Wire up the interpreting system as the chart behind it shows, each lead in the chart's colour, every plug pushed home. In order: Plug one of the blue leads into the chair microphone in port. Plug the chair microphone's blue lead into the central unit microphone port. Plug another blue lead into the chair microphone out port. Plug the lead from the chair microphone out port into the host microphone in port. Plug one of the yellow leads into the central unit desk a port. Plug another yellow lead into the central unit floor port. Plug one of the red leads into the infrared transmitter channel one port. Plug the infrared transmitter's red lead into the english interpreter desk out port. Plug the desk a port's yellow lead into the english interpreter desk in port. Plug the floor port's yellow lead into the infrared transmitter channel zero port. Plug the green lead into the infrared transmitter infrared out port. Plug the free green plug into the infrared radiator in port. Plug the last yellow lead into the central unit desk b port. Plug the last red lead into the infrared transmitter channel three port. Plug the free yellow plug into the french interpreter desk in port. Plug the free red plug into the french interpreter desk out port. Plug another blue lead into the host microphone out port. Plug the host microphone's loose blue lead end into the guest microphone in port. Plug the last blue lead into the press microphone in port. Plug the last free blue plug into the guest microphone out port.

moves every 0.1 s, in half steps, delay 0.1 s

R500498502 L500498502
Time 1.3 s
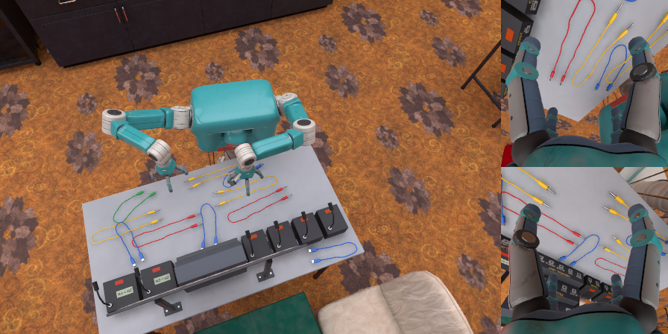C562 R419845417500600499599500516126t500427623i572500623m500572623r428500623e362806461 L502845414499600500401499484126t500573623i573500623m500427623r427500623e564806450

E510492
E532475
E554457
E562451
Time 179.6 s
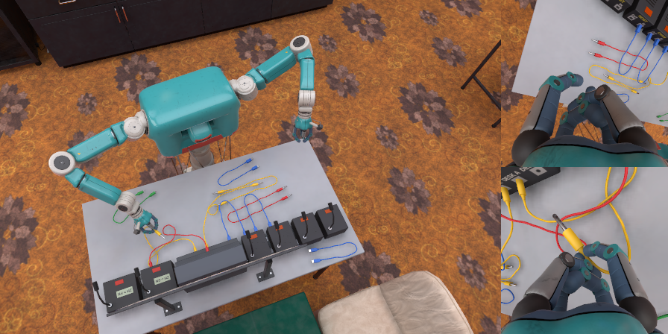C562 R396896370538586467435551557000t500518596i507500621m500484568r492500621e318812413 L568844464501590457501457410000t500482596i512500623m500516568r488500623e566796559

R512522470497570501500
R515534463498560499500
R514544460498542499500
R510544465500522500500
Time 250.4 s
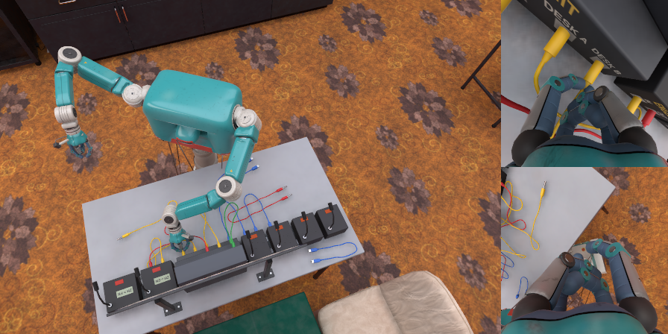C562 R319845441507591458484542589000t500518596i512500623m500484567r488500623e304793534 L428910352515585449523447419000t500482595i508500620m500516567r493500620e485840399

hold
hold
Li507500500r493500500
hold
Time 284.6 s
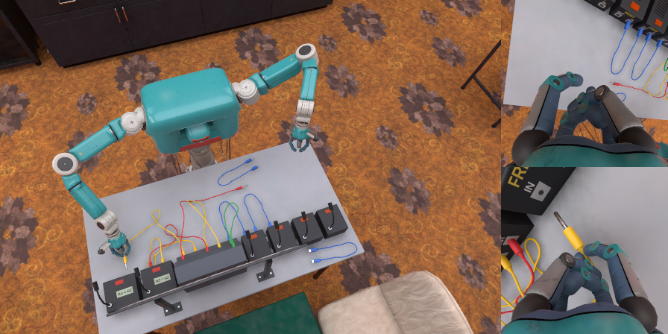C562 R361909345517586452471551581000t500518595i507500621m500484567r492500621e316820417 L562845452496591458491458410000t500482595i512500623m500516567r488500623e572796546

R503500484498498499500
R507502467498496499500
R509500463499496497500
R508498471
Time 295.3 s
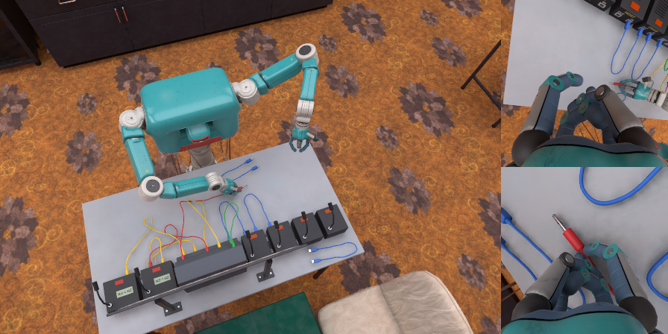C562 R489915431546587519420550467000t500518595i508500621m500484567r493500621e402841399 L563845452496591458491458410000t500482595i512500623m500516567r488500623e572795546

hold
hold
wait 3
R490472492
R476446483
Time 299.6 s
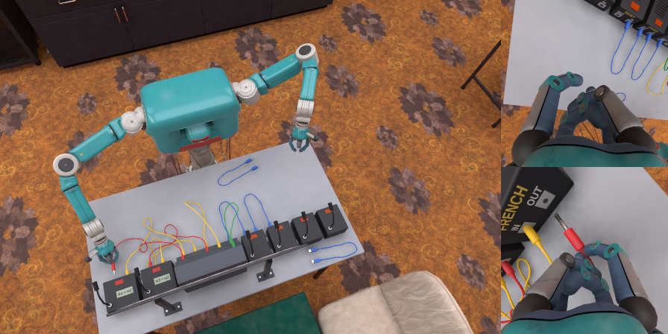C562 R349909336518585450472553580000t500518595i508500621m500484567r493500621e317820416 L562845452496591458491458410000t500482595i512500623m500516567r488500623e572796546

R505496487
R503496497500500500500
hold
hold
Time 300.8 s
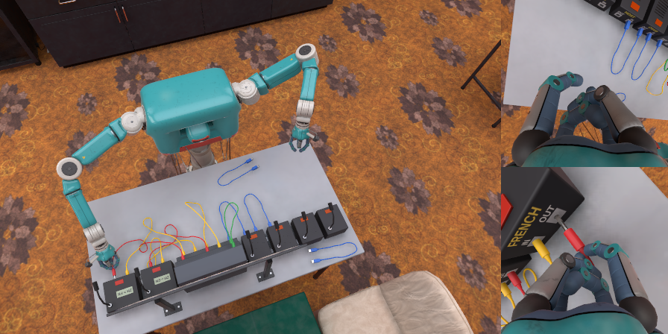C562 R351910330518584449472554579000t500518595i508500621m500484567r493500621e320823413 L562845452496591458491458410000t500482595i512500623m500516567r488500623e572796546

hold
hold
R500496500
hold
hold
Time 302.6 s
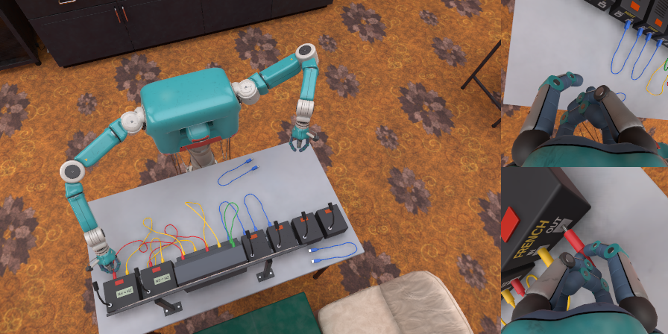C562 R352910326518585450471553580000t500518596i508500621m500484567r493500620e323825410 L562845452496591458491458410000t500482595i512500623m500516567r488500623e572796546

R512494470
R512496470
R511496474
R511496474
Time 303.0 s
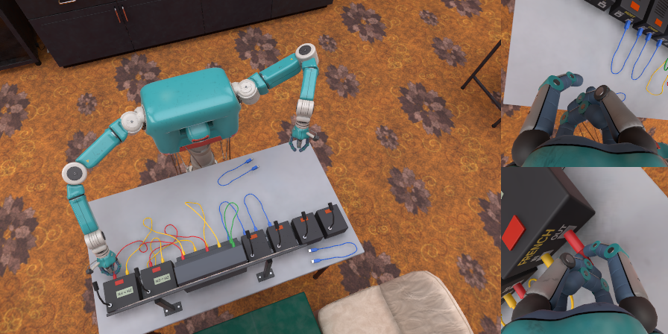C562 R353910323518585450471553580000t500518595i507500620m500484567r492500620e325827409 L562845452496591458491458410000t500482595i512500623m500516567r488500623e572796546

R512496472
R511494474
R509494480
R507494487
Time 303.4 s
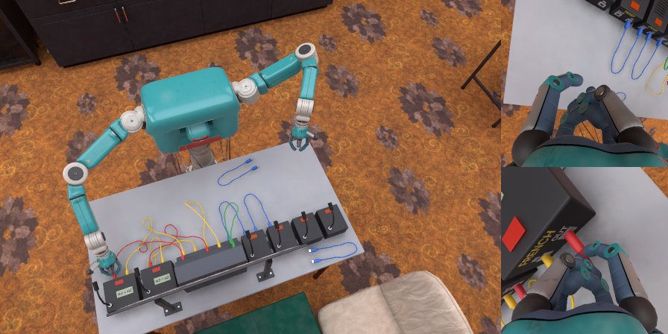C562 R353910323517585450471553580000t500518595i507500620m500484567r492500619e325828408 L562845453496590458491457410000t500482595i512500623m500516567r488500623e572796546

R505494493
R503494499
R500496500
hold
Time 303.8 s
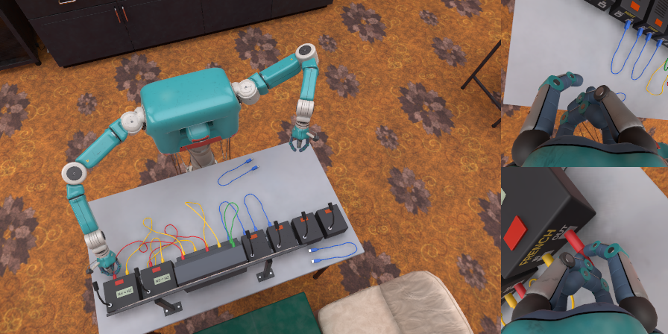C562 R353909324518584449472554579000t500518596i508500621m500484567r493500620e324826409 L562845452496591458491458410000t500482595i512500623m500516567r488500623e572796546

hold
Ri505500500r494500501
Ri507500500r493500500
hold
Ri506500500r493500501
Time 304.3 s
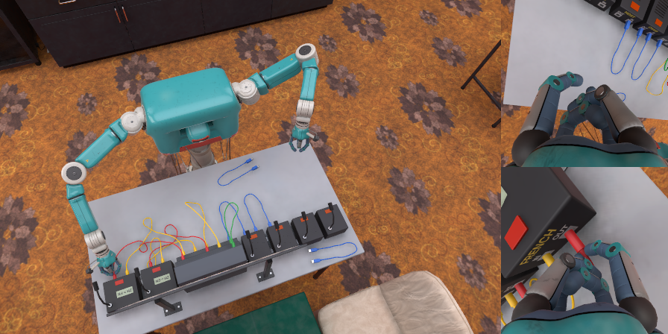C562 R353909323518584449472554579000t500518595i510500620m500484567r490500620e324826409 L562845452496591458491458410000t500482595i512500623m500516566r488500623e572796546

Ri501500501r498500502
Ri498500502r502500502
Ri496500501r504500501
Ri497500501r503500501
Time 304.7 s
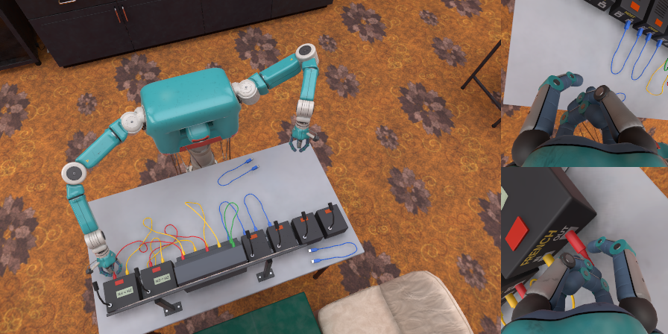C562 R353909323518584449472554579000t500518595i514500621m500484567r485500622e324827409 L562845452496591458491458410000t500482595i512500623m500516567r488500623e572796546

Ri498500501
hold
hold
R497472509 L480514503
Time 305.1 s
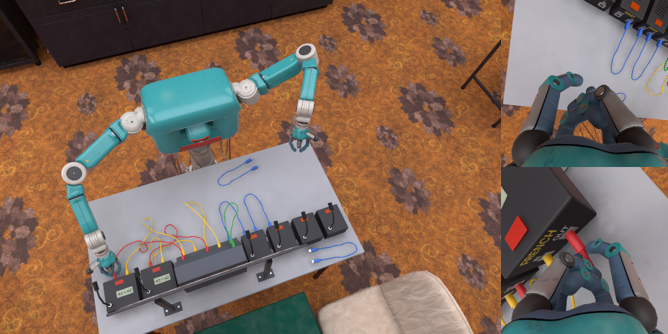C562 R353910323518584449472554579000t500518596i512500623m500484567r488500623e324827409 L562845452496591458491458410000t500482596i512500623m500516567r488500623e572796546

R495444520 L460530505500504500500
R493420533500496500500 L446540509500522500500
R496406547502492501500 L444542508497544501500
R504400561506486502500 L453538507497560501500
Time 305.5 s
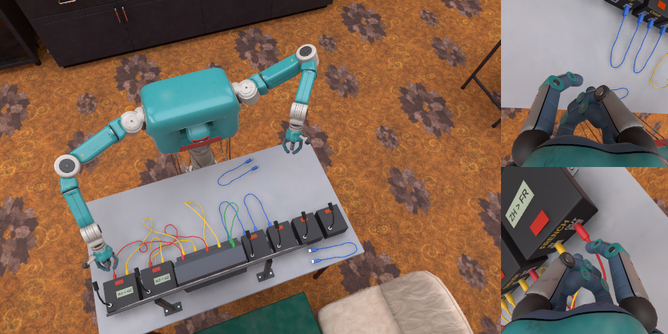C562 R352897329519584449470554579000t500518595i511500623m500484567r488500623e319819414 L554853452491591459481458411000t500482595i512500623m500516567r488500623e573796546

R514402575508478503500 L466528505499570502500
R523410584508476503500 L471522503499576502500
R528416590508476503500 L472522501497578501500
R530420591507476505500 L474522501497576501500
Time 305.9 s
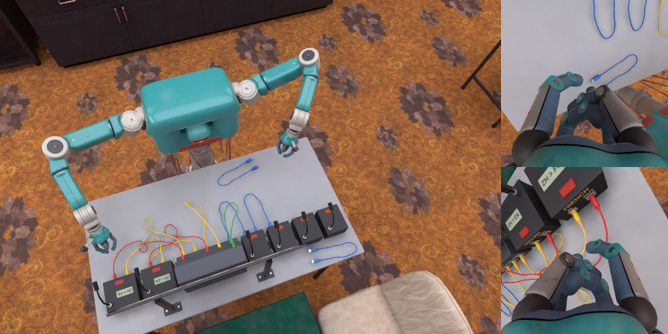C562 R356877345524587456458550576000t500518595i511500623m500484567r488500623e311807426 L545859453470590468440457433000t500482595i512500623m500516567r488500623e575797541

R531420592507474505500 L473522503499576502500
R533420594507474505500 L471522503499576502500
R531422593507476505500 L472520501499576502500
R530424589506482502500 L472520501499576502500e515518433
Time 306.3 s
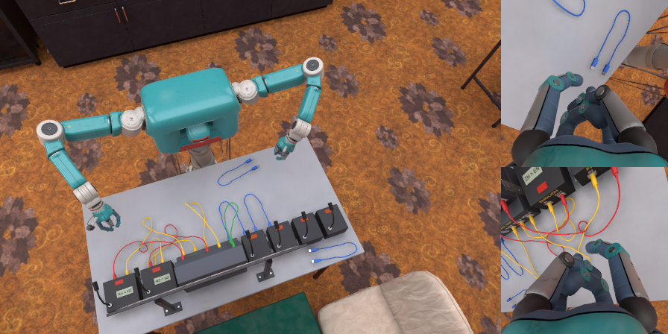C562 R362860366528589465442545568000t500518596i511500623m500484567r488500623e305800440 L539865454457590489414455476000t500482595i512500623m500516567r488500623e579801531

R528430582504488501500 L472522501499576502500
R523442567504494501500 L470522500499576502500
R516456550 L470522502499576502500
R508476526 L470520502501576503500
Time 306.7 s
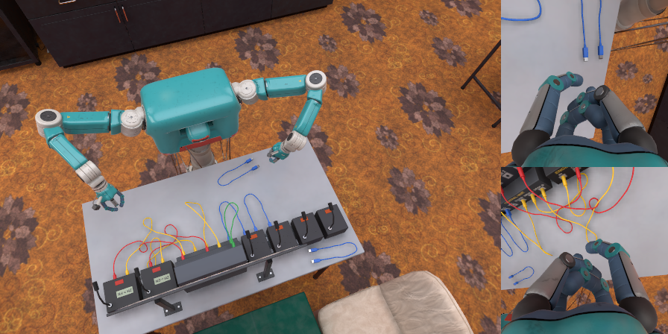C562 R368847382529591469437542565000t500518595i511500623m500484567r488500623e303796450 L533870455456589514415454527000t500482595i512500623m500516567r488500623e582806516

L470520500501576503500e494524420
R500498500e498508499 L470522500500576500500e491520418
L470522502500576500500e485522423
L468520501501576503500e480522423
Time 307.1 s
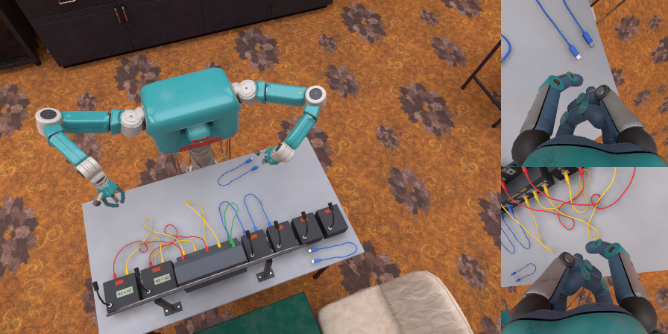C562 R369845384529591470437542565000t500518596i511500623m500484567r488500623e302796452 L527875456471588536444453568000t500482596i512500623m500516567r488500623e581811498

L468520501501574503500
L470522502502574501500
L469522504502576501500
L469524504502576501500
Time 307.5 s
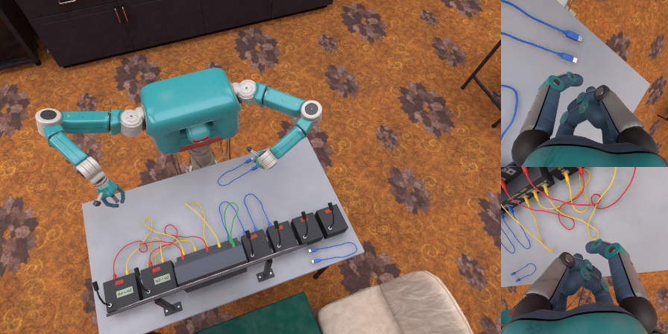C562 R369845384529591470437542565000t500518595i511500623m500484567r488500623e302797452 L520880456494588548490452587000t500482595i512500623m500516567r488500623e575816482

L471524505500574500500
L471524505501574498500e456516438
L471524505503576499500e452514439
L468528506502576501500e452518445
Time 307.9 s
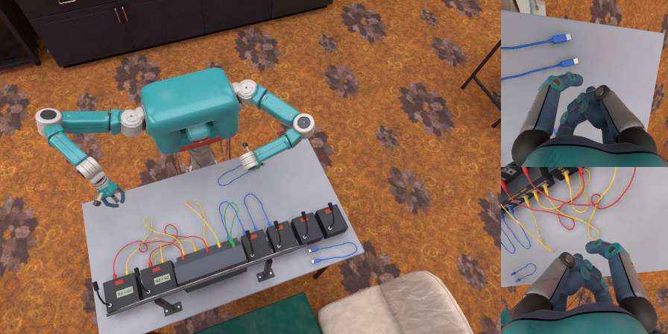C562 R369845384529591470437542565000t500518595i511500623m500484567r488500623e302796452 L515886457522587544538451578000t500482595i512500623m500516567r488500623e567821468

L468532506500572500500e443502444
L464544506500558500500e440512447
L459556507501542498500e444536455
L462552506500522500500e456544470
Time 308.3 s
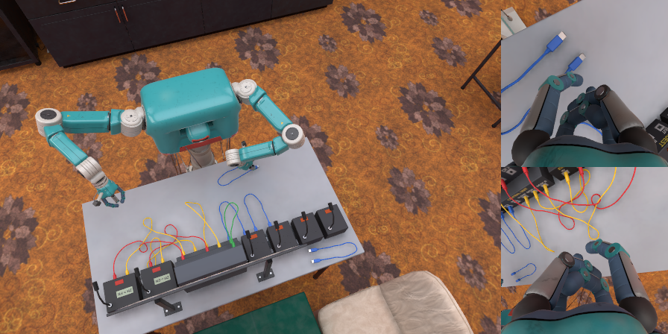C562 R369845384529591470437542565000t500518596i511500623m500484567r488500623e302796452 L508895458541587529570450551000t500482595i512500623m500516567r488500623e555824456

L473540505e472536484
L486522504e486520493
hold
hold
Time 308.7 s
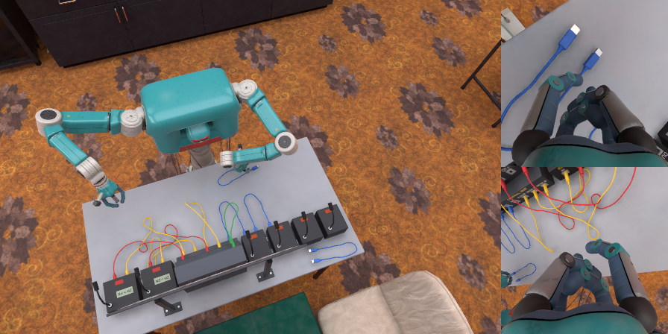C562 R369845384529591470437542565000t500518595i511500623m500484567r488500623e302796452 L503903458542587527573450546000t500482595i512500623m500516567r488500623e548831451

hold
hold
L510514508
L519532511500502500500
L523544512
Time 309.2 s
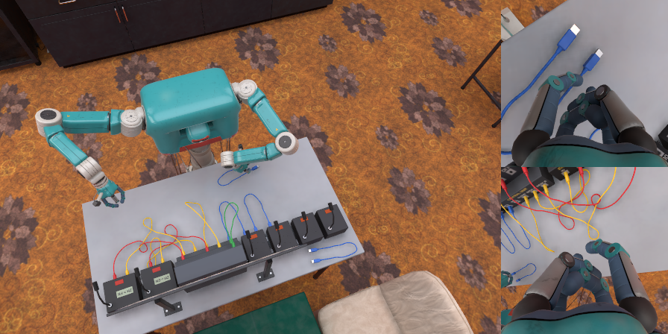C562 R369845384529591470437542565000t500518596i511500623m500484567r488500623e302796452 L504905459542587527573450547000t500482596i512500623m500516566r488500623e549832452

L519546511500502500500
L512540508
L505532504
L499516502
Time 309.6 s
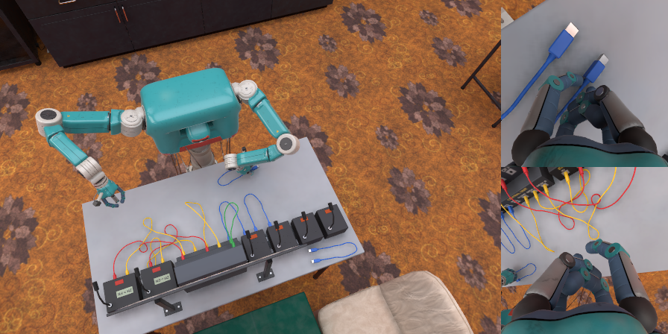C562 R369845384529591470437542565000t500518595i511500623m500484567r488500623e302796452 L508915461543587526574450545000t500482595i512500623m500516567r488500623e551837454

hold
L500504500i501500501r500500501
Li501500502r501500502
hold
Li502500503
L499502502i502500502
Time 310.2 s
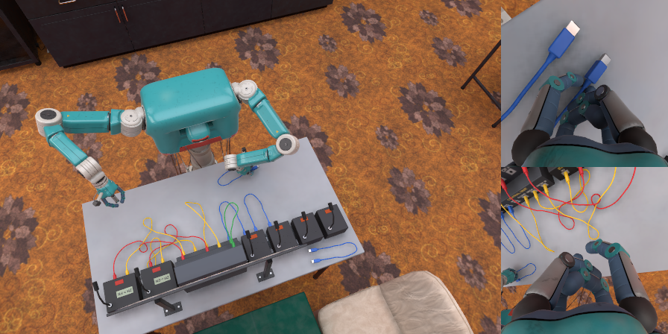C562 R369845384529591470437542565000t500518596i511500623m500484567r488500623e302796452 L508915460543586526574450545000t500482596i512500623m500516566r489500623e550838454

Li502500501r499500500
hold
Li501500499r498500499
Li503500499r497500499
Li492500496r508500496
Li486500492r514500492
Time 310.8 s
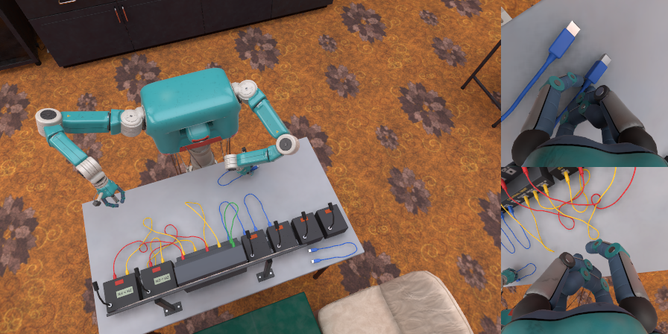C562 R369845384529591470437542565000t500518595i511500623m500484567r488500623e302796452 L508915461543586526574450545000t500482595i511500623m500516567r488500623e550838454

hold
Li487500492r513500492
hold
Li487500492r513500492
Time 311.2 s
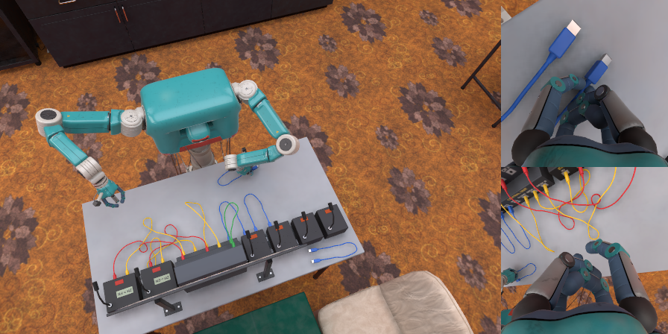C562 R369845384529591470437542565000t500518596i511500623m500484567r488500623e302796452 L508916461543587526574450546000t500482595i507500621m500516567r492500621e550838454

hold
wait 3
L496472492
L493448483500496500500
L492434474500476500500
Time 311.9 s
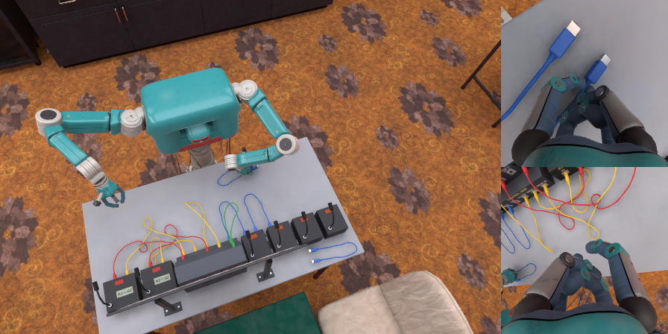C562 R369845384529591470437542565000t500518595i511500623m500484567r488500623e302796452 L507914460543587526574450545000t500482595i507500621m500516567r492500621e550837454

L495434471500452500500
L502446471500436500500
L507460475502426501500
L512470479502422501500
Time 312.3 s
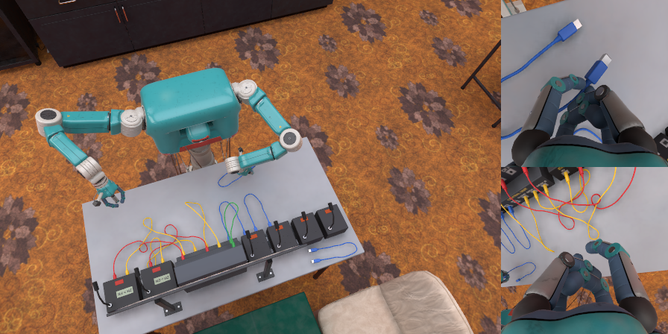C562 R369845384529591470437542565000t500518596i511500623m500484567r488500623e302796452 L506901454532587538556450566000t500482595i507500621m500516567r492500621e554829455

L514476477501422498500
L517480476501422498500
L521482476500422500500
L523486476500422500500e541486546
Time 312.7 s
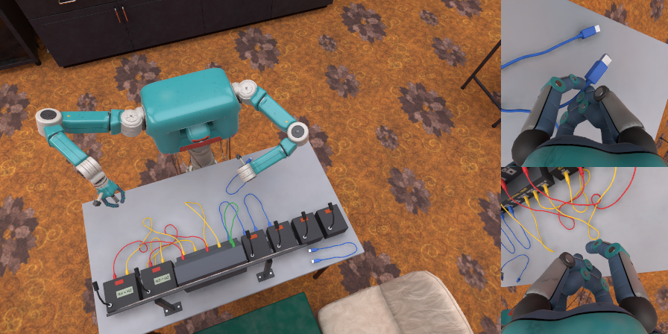C562 R369845384529591470437542565000t500518595i511500623m500484567r488500623e302796452 L509895449506586551510449585000t500482595i507500621m500516567r492500621e562827462

L525488477500422500500
L525490477500422500500
L526494480500424500500
L526496480500424500500
